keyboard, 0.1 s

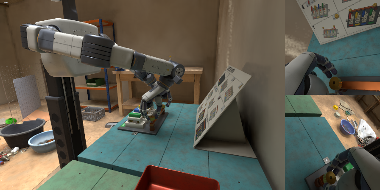R 29 263 636, 0 100 0, -99 0 -15, 21, tips 16 28 124, 23 64 125, 7 64 125, -10 43 56, -22 41 51. L 100 274 821, -1 100 0, -99 0 -15, 37, tips 15 -21 125, 23 -72 125, 6 -73 126, -10 -40 66, -21 -40 59. Base. Camera 1138, -1 25 97, 100 5 0

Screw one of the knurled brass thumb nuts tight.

R> f1 j1 x15
